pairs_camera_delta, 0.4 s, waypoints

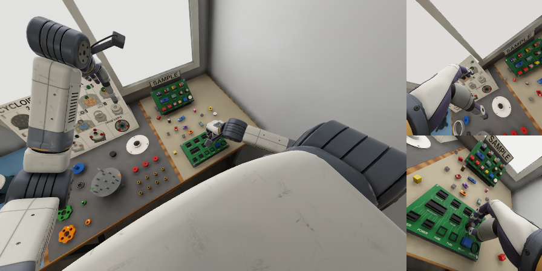R 46 13 747, 0 51 86, -53 -73 44, 8, tips 15 35 124, 24 57 125, 6 58 124, -10 42 56, -22 41 51. L -313 -157 508, 0 52 86, 53 73 -44, 96, tips 15 12 123, 21 -106 124, 4 -106 125, -13 -107 122, -28 -104 102. Base. Camera 690, 0 -52 -86

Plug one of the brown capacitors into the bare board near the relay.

R: position x=-1 y=+6 z=+13 rotation rx=-0.1 ry=+0.1 rz=+0.0 grip=-8 thumb thumb_x=+4 thumb_y=+27 thumb_z=-12 index index_x=-3 index_y=-14 index_z=-6 middle middle_x=-1 middle_y=-12 middle_z=-6 ring ring_x=+0 ring_y=+0 ring_z=+0 little little_x=+1 little_y=-1 little_z=+1 | L: position x=+0 y=+0 z=+0
